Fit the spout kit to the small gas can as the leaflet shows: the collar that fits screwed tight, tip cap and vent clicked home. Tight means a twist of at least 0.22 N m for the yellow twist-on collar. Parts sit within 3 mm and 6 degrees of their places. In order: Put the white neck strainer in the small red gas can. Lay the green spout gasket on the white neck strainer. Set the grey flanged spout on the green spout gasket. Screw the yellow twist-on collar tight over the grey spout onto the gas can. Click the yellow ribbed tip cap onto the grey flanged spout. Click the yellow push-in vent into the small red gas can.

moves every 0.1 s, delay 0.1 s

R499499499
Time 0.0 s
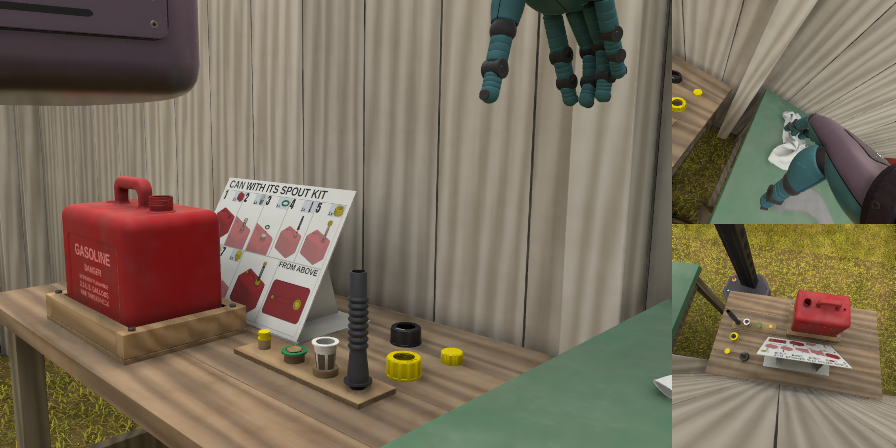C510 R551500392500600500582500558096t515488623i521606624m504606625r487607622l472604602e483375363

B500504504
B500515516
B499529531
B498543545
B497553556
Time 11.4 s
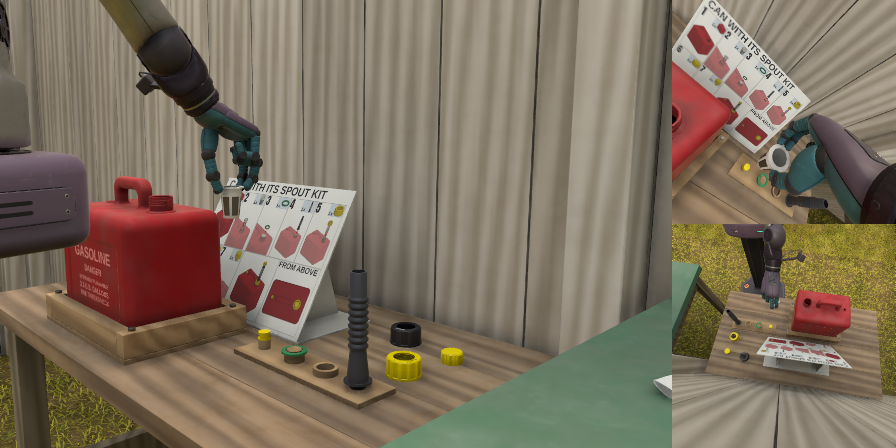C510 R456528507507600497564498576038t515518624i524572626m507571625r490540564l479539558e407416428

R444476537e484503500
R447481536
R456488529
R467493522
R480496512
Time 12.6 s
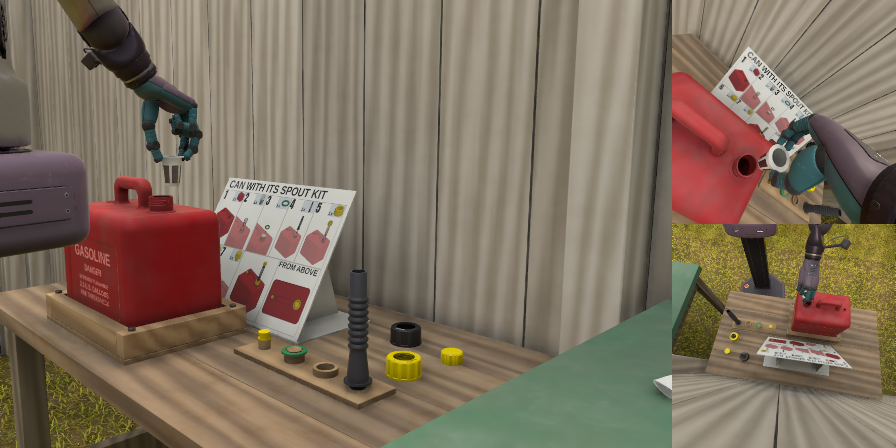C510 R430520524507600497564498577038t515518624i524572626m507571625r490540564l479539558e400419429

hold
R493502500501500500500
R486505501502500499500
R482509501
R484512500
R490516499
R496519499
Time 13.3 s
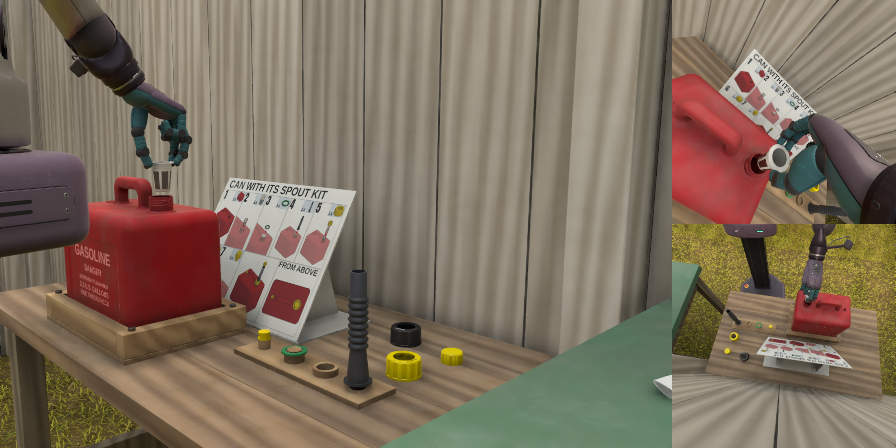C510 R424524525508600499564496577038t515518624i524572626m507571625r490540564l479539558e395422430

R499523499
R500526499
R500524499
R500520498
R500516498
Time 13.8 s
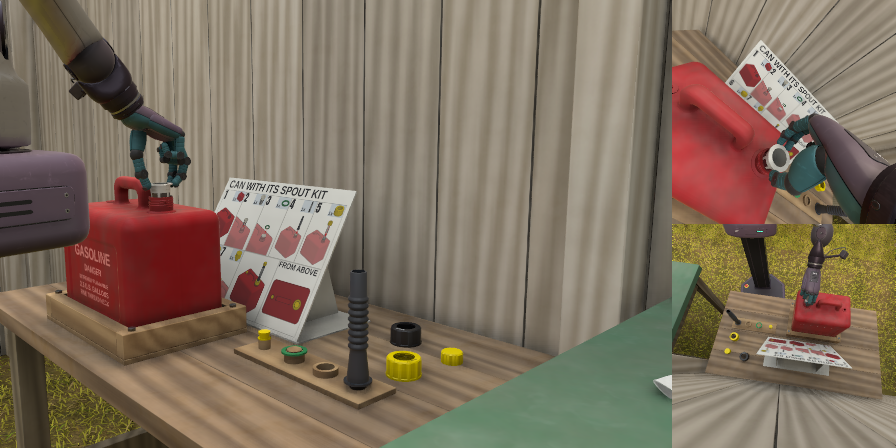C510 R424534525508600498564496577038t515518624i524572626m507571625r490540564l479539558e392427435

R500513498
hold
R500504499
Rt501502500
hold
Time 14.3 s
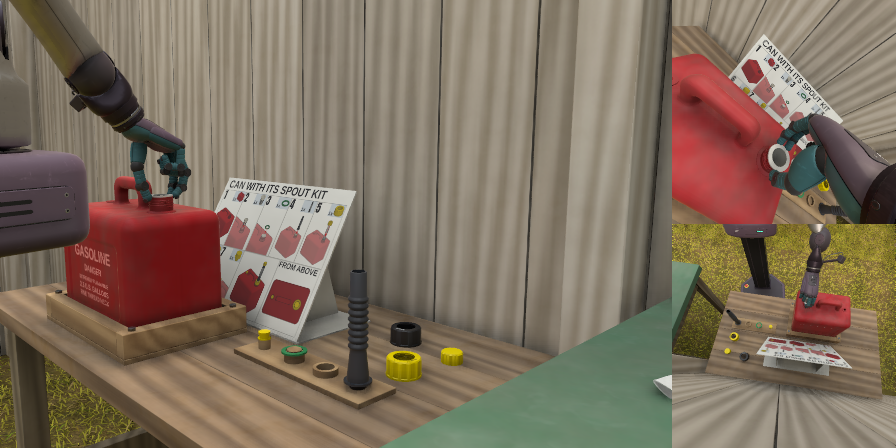C510 R424537525508600499564496576038t515519624i524572626m507571625r490540564l479539558e390429436

hold
Rt500501500
Ri500499500
Rt500499500i500501500m500501500
Rt500497500i500503500m500504500
Rt500494500i500506500m500506500
Rt500493500i500509500m500509500r500500501l500500501
Rt500496500i500506500m500506500
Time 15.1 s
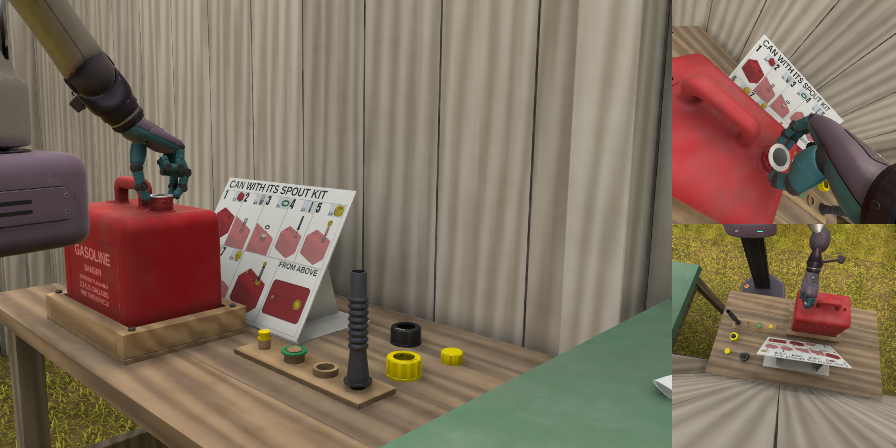C510 R424537525508600499564496577046t515515625i524576626m507576625r490540564l479539558e390429436

hold
Rr500500501
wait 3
R500490499
R501483498
R510481492501499500500
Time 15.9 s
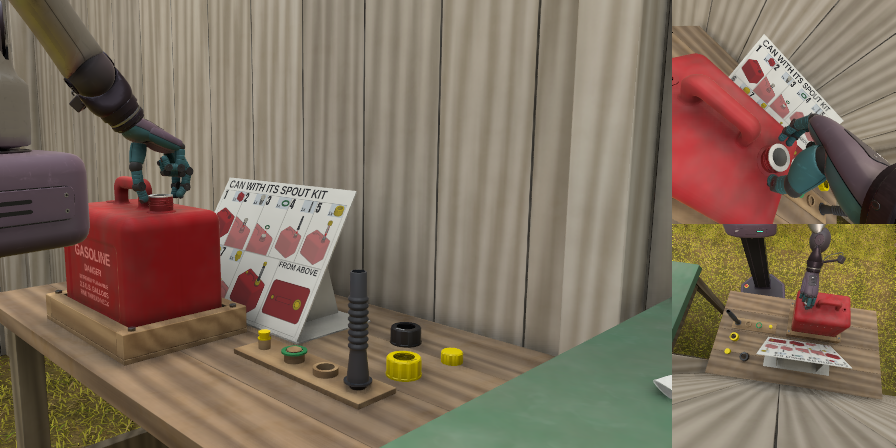C510 R424536525508600499564496577054t515512624i524581626m507581625r490540566l479539559e391428435

R523486485
R538495477501499501500
R549504471500498501500
R554513468500498501500
R555520467500498501500
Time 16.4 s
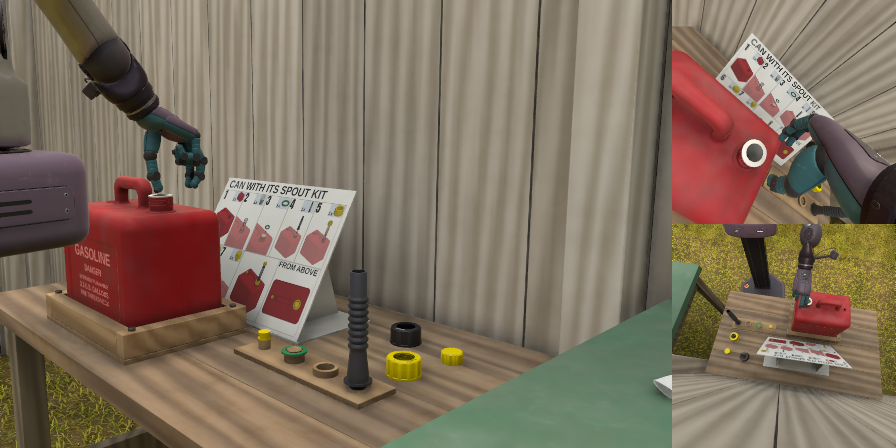C510 R439534517507600499563496578054t515512624i524581626m507581625r490540566l479539559e398423433

R553526468501498502500
R552530469
R550534470501498501500
R549537471501498501500
R547540472
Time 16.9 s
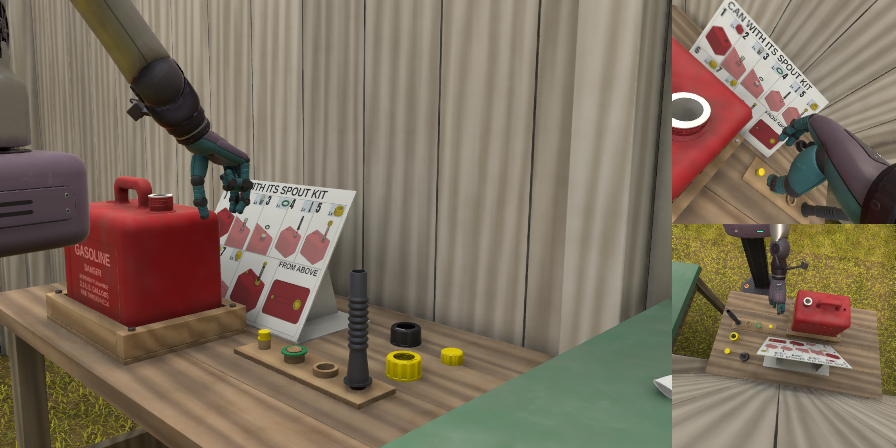C510 R458545507505600500561497579054t515512624i524581626m507581625r490540566l479539559e407427441

R545543473501499502500e524533531
R542546474501498502500
R540549476
R537551478501498501500
R534554480501498501500
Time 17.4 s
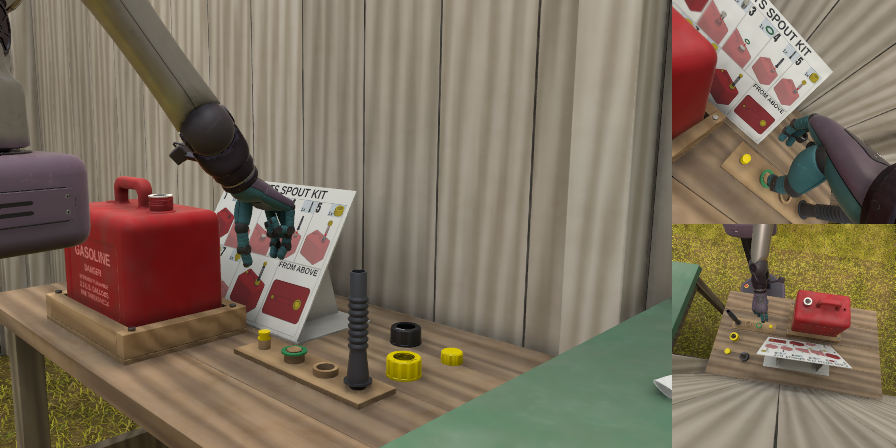C510 R476564497503600501559498581054t515512624i524581626m507581625r490540566l479539559e417442454

R528554483
R522553486501499501500e519555523
R514544490e512547517
R508534494e506536512
R503520497e503521506
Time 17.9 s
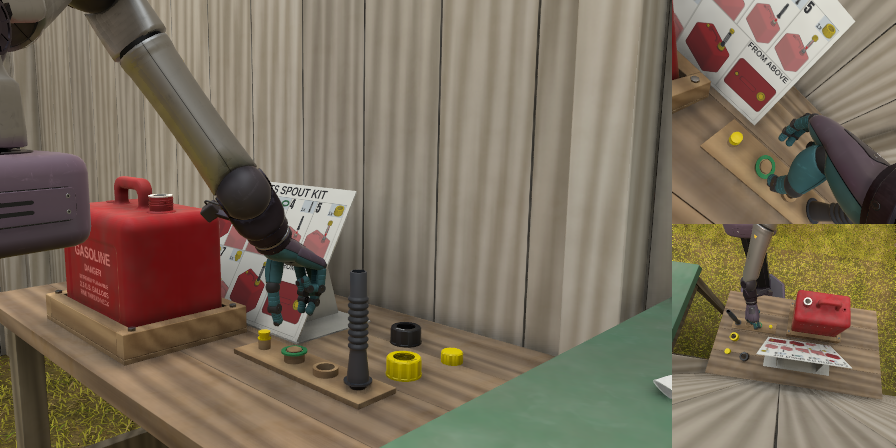C510 R487585492501600502557498582054t515512624i524581626m507581625r490540566l479539559e424462463

Re501511503
R501502498500500500500
hold
hold
hold
hold
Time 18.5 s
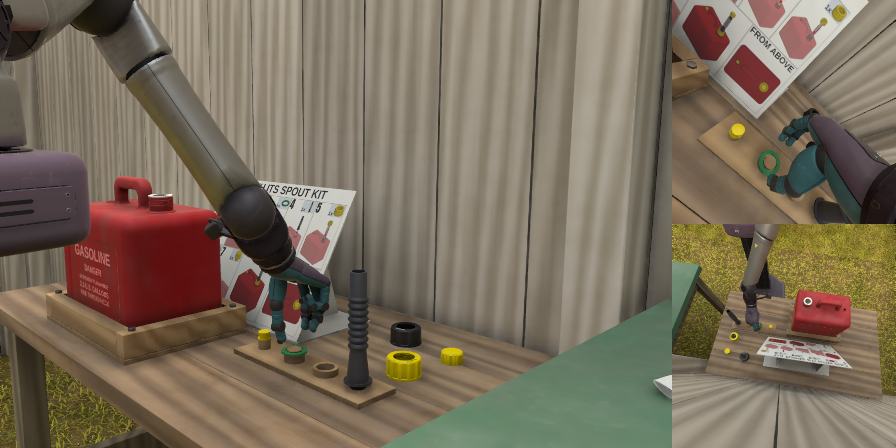C510 R487589491501600502557498582054t515512624i524581626m507581625r490540566l479539559e424465464

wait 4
R500508499
R500516499
R499522499
R499521499e497524505
R500514499
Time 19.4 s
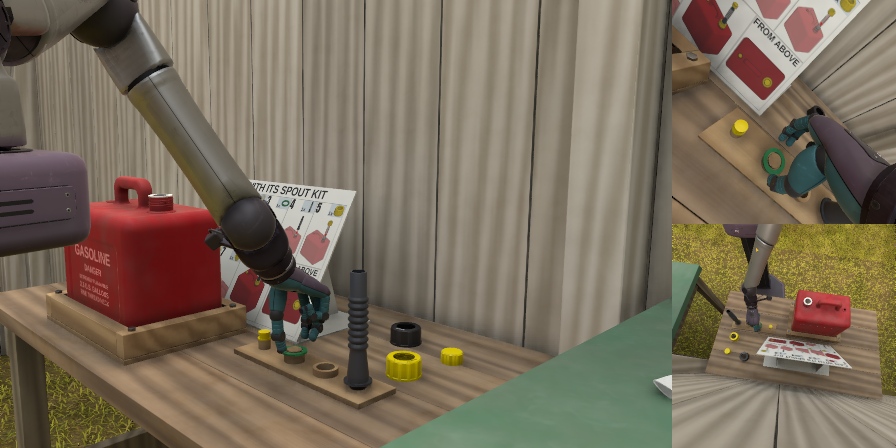C510 R487595491501600502557498582054t515512624i524581626m507581625r490540566l479539559e424470465

R500507499
hold
Rt500505500i500495500m500495500
hold
Rt500505500i500494500m500495500
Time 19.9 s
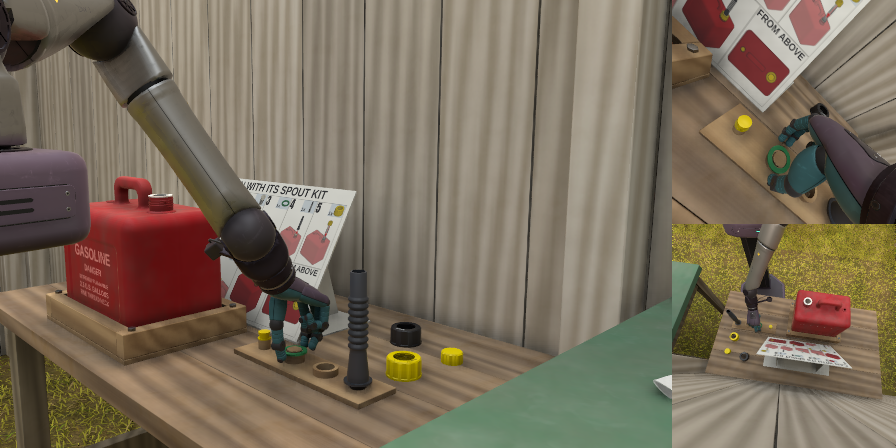C510 R487596491501600502557498582047t515515625i524577626m507577625r490540566l479539559e424473465

Rt500504500i500493500m500495500
Rt500504500i500493500m500495500
Rt500504500i500493500m500495500
Rt500499500i500498499m500495500
Rm500495500
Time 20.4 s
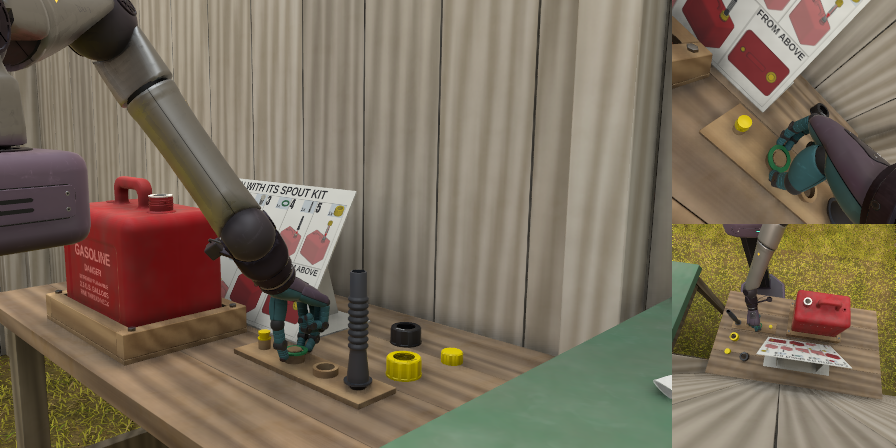C510 R487596491501600502557498582038t515518625i524571626m507571626r490540566l479539559e424473465

Rt500503499i499496499m500500499
Rm500501500r500500499
Rl500500499
hold
hold
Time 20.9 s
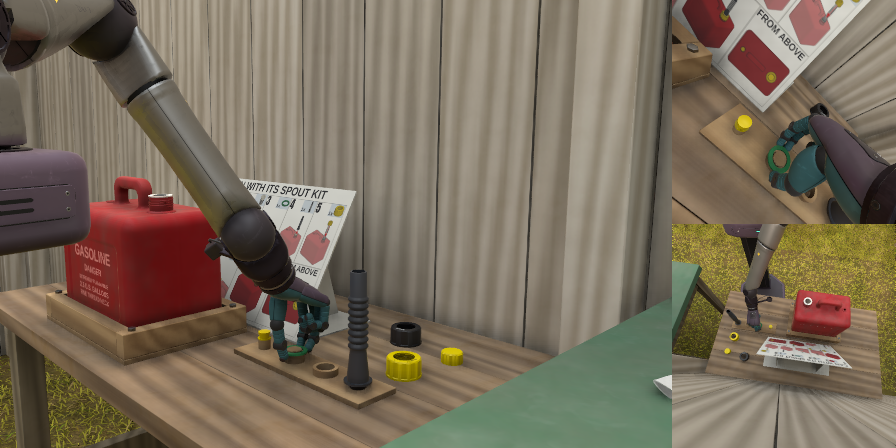C510 R487596491501600502557498582038t515518624i524570626m507571626r490540565l479539558e424473465

R500490499
R499479500
R495463502
R490451505
R482442510e487442481
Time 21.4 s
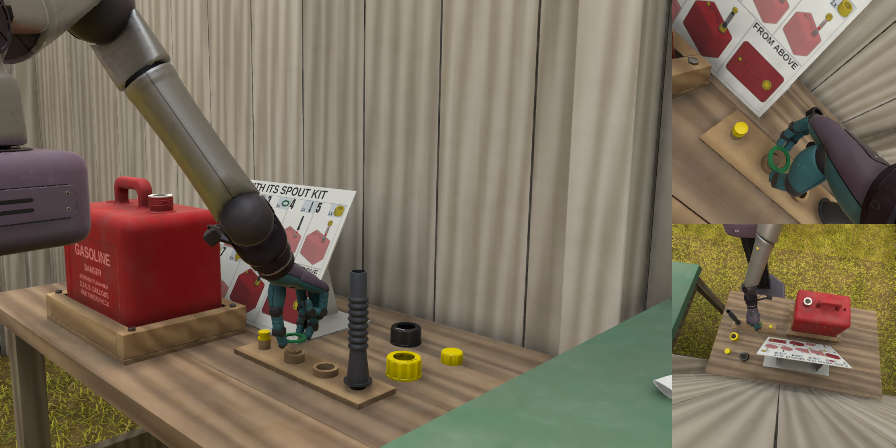C510 R486587492501600502557498582038t515517624i524570626m507571626r490540565l479539558e423463463

R477439514e483439476
R471440517e481440472
R468441519e483442469
R465443521e484446466
R463445522
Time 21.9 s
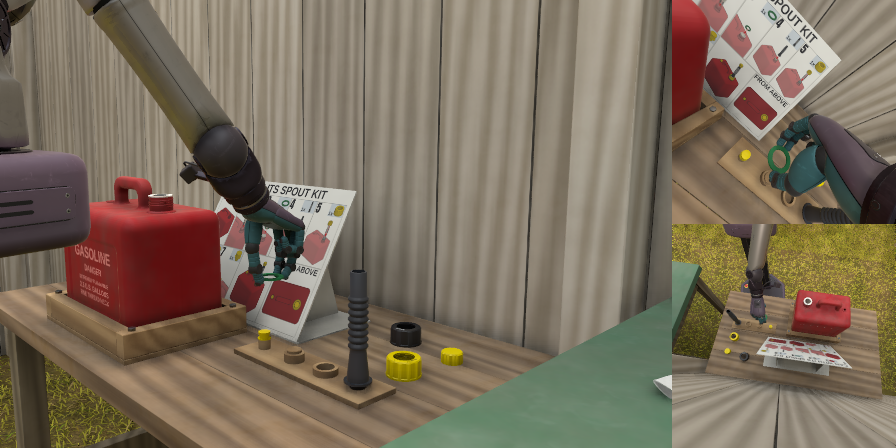C510 R474563499502600502557497582038t515518624i524570626m507571626r490540565l479539558e416439452

R460448524
R458450525
R456452527
R454454528
R453458529
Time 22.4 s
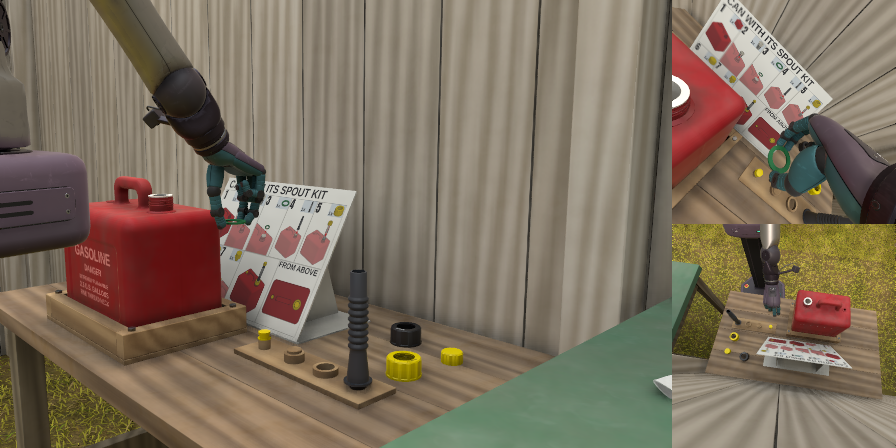C510 R456542510502600502557498582038t515518624i524570626m507571626r490540565l479539558e412423438

R451462530
R450468530
R451474529
R459482524
R469489518
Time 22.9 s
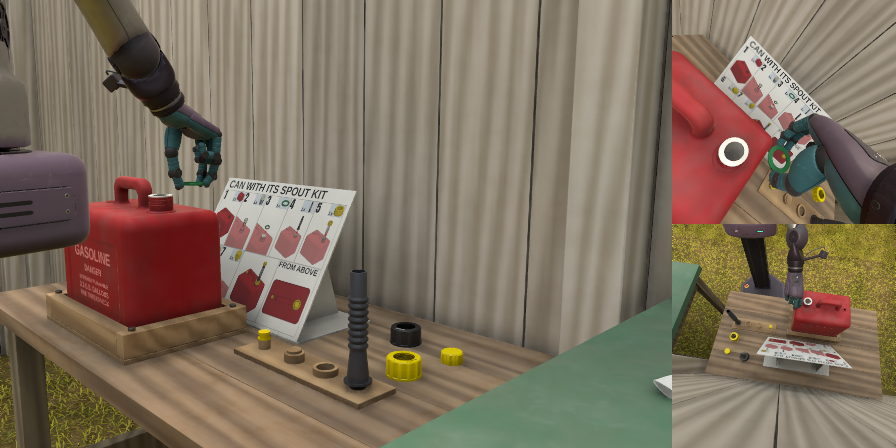C510 R436530522502600502557498582038t515518624i524570626m507571626r490540565l479539558e407419432

R482495510
R492497504
Re503500501
hold
hold
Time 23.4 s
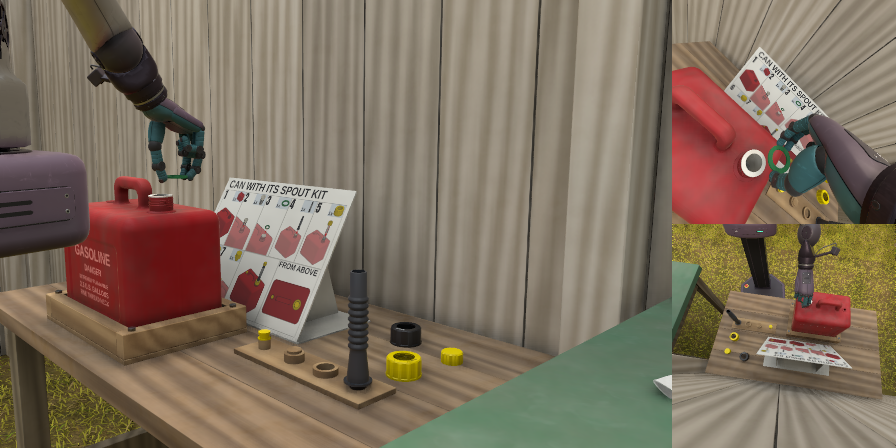C510 R431528524501600502557498582038t515518624i524570626m507571626r490540565l479539558e406420433

hold
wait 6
R494502500500500498500
R488506501500500496500
R481510502500500493500
R480512502500500492500
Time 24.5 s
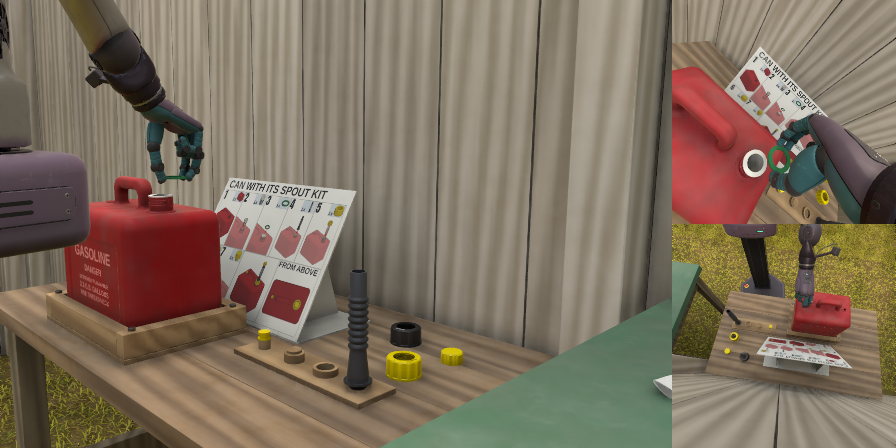C510 R429530525504600502557496582038t515518624i524570626m507571626r490540565l479539558e401422433

R484512501500500493500
R490512500
R495511500
R498510499
hold
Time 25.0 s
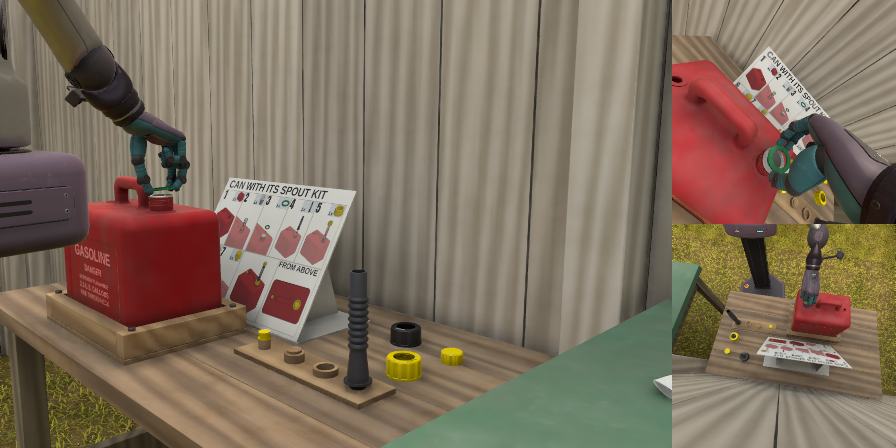C510 R424535525511599502557492582038t515518624i524570626m507571626r490540565l479539558e393427435

R500503499
hold
R500500499
hold
hold
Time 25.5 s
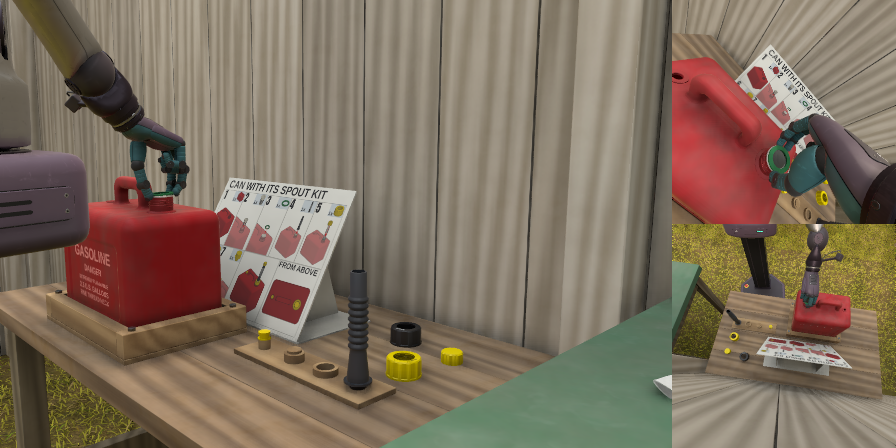C510 R424536525511599502557492582038t514517624i524570626m507571626r490540565l479539558e392427436

Rt501501500i500499500
Rt500499500i500499500
Rt500498500i500502500m500502500
Rt500496500i500504500m500505500
Rt500492500i500512500m500511500
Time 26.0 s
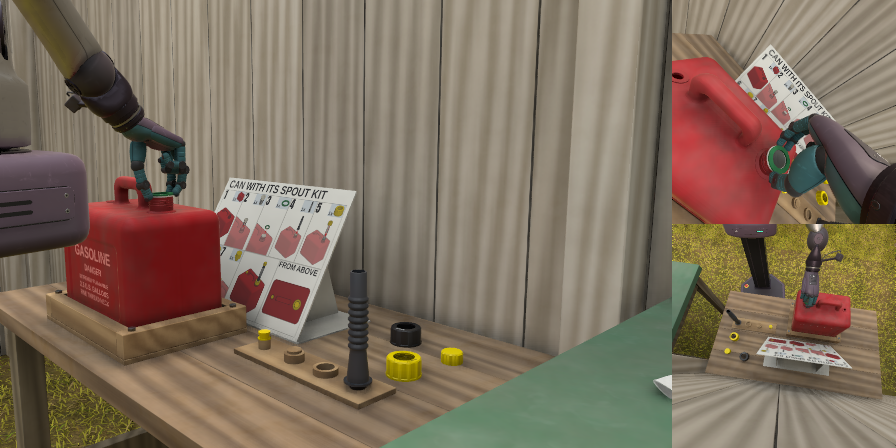C510 R424536525511599502557492582041t514516624i524571626m507571626r490540565l479539558e392427436

Rt501495500m500509500r500500501l500500501
Rt501499500i500507499
hold
hold
Rt500501500i500499500
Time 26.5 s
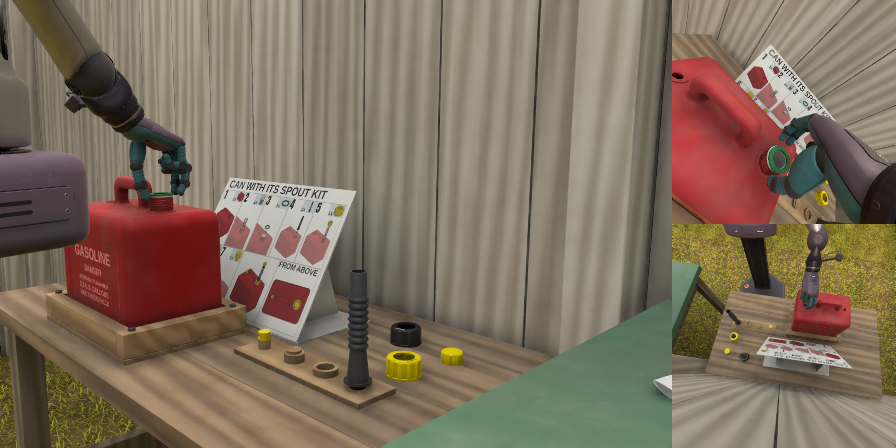C510 R424536525511599502557492582054t515512624i524581625m507581626r490540566l478539559e392427436

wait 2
R499490498
R500482497t500505500i500495500m500494499
R509478490501502500500
R523480481500504501500t500505500i500495500
R538485471500505501500t500504500i500496500m500496500
R549488464500507502500t500504500
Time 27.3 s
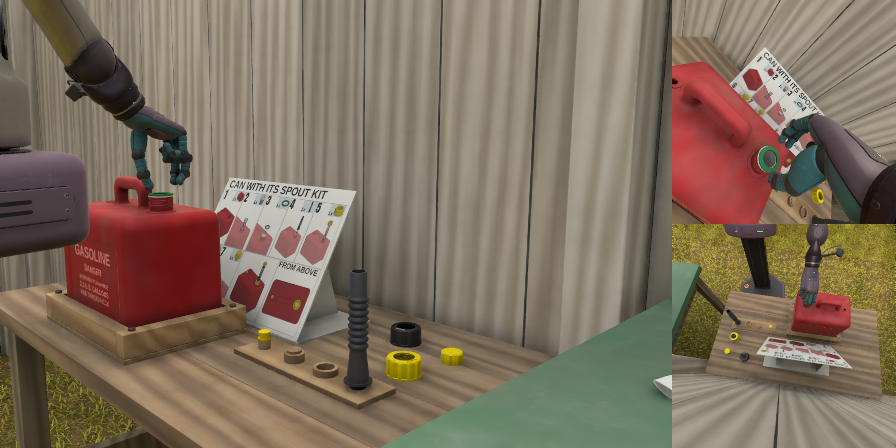C510 R428530522511599502559492581044t515517624i524575625m507576625r490540566l478539559e396422431

R555492459500508502500i500499500m499499500
R557494458500508502500t501514498i499493499m499494499r500501498l501500499
R558496457500508502500t500504500i500498500m500498500r500501500l501500500
R558498457500508502500t501512498i499494499m500493499r500501498l500500498
R558499457500508502500t499493501i500503501m500503501r500500501l500500501
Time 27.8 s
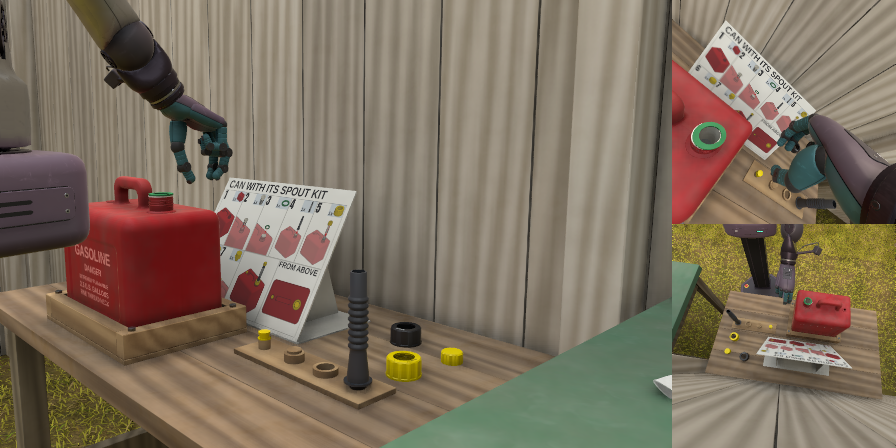C510 R451528507508600501567494574028t516527624i523570625m506570625r490541565l479539559e404415426

R558501458500508502500
R558502458500508502500
R558504458501508502500
R558506458501508502500t500499500
R558508458501508502500
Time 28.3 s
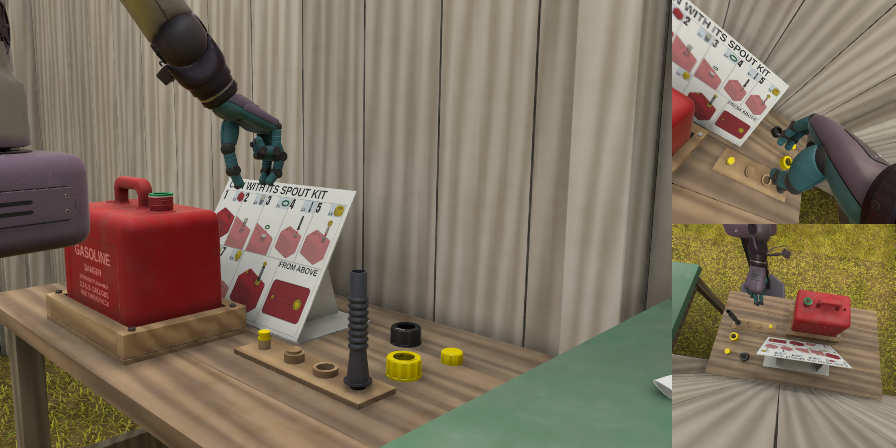C510 R475529491505600500575496566037t515521624i523572626m506573625r490541566l479539560e416413425

R557511458500508502500
R557514459500508502500
R555519459500508502500
R553525461500508502500
R547532465500508502500
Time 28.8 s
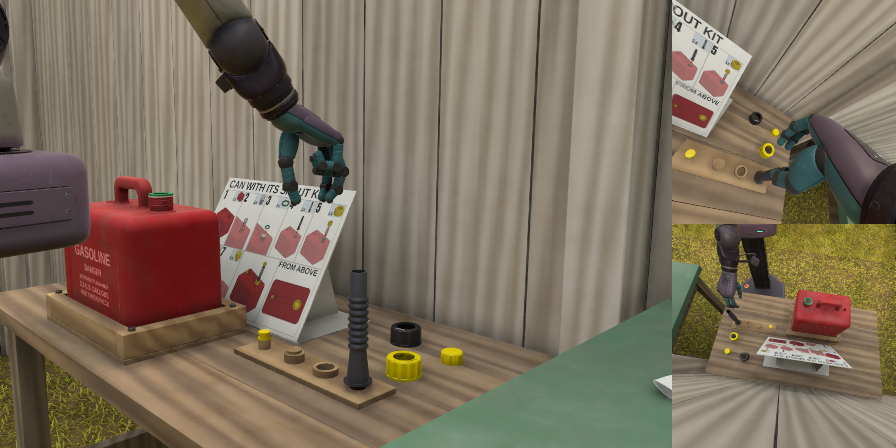C510 R499534475502600500582498557037t515521624i523572626m506573625r490541566l479539560e434414427

R540537471500507502500e532527526
R527536480e521529530
R516530487e511526528
R507519494e504518519
Re500510511
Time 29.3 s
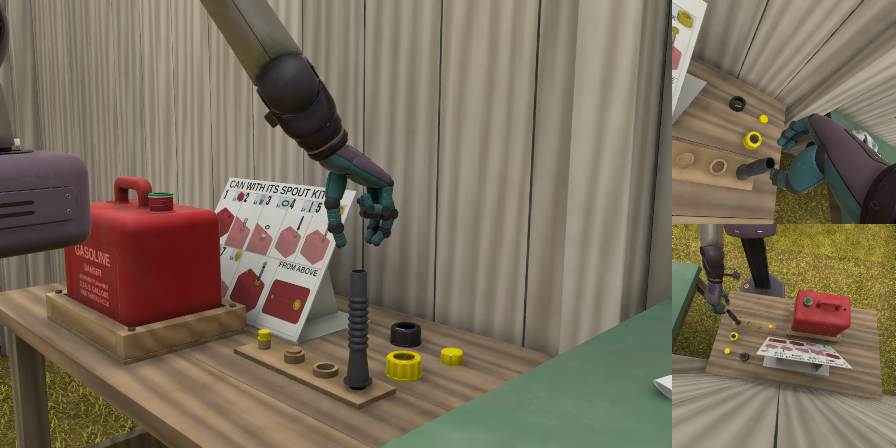C510 R512548466499600500586501551037t515521624i523572626m506573625r490541566l479539560e443424437

hold
hold
hold
hold
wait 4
R500507499
